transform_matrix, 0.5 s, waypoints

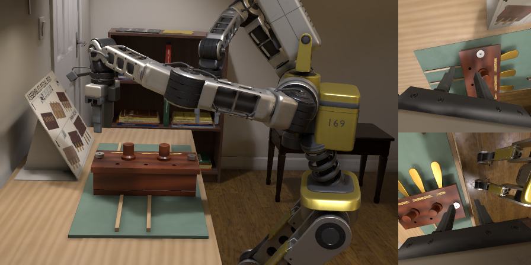R 303 62 214, 0 0 -100, -96 -26 0, 45. L 558 241 214, 0 0 -100, -11 -99 0, 45. Base. Camera 27 1531 614, 19 -94 -28, -98 -21 5
right matrix: 0.263 -0.965 0.000 0.303 -0.965 -0.263 0.003 0.062 -0.002 -0.001 -1.000 0.214; gripper: 0.045
left matrix: 0.994 -0.112 0.003 0.558 -0.112 -0.994 -0.001 0.241 0.003 0.001 -1.000 0.214; gripper: 0.045
base: 0.000 0.000 0.000

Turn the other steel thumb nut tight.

done
